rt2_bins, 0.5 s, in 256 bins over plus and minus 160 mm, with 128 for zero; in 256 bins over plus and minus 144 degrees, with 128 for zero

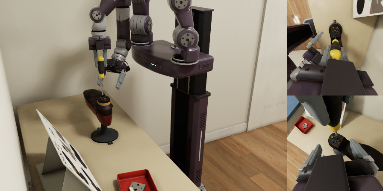R 358 -5 275, 59 37 -71, 52 -85 0, 94. L 394 3 385, 0 0 -100, 93 -37 0, 29. Base. Camera 919 1213 795, -48 -78 -40, -85 53 -1

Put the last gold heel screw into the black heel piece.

0 128 128 128 128 128 128 0 127 131 128 128 128 71 255 128 128 128
